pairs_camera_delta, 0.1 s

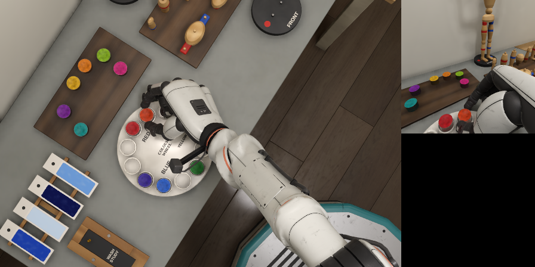R -112 -41 1326, -58 14 80, -19 -98 3, 12, tips 21 43 176, 21 91 178, 9 62 94, -14 59 84, -30 57 76. Base. Camera 1357, 0 -7 -100

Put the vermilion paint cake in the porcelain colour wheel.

position x=+0 y=+0 z=+0 grip=-12 thumb thumb_x=+0 thumb_y=+2 thumb_z=+0 index index_x=+0 index_y=-3 index_z=-1 middle middle_x=+0 middle_y=+0 middle_z=+2 ring ring_x=+0 ring_y=+0 ring_z=+0 little little_x=+0 little_y=+0 little_z=+1
